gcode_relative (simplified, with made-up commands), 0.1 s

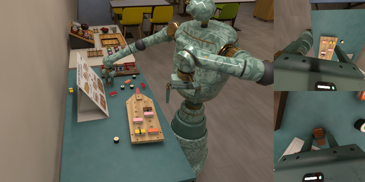R 444 -552 781, 0 -1 -100, -51 86 -1, 46. L 439 304 1171, -1 0 -100, 86 -50 0, 110. Base. Camera 966 827 1713, -41 -71 -57, -87 49 1

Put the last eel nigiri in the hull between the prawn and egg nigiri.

T1 G91 G1 X0.3 Y0.1 Z0.4 A0.0 B0.0 C0.0 S24.0
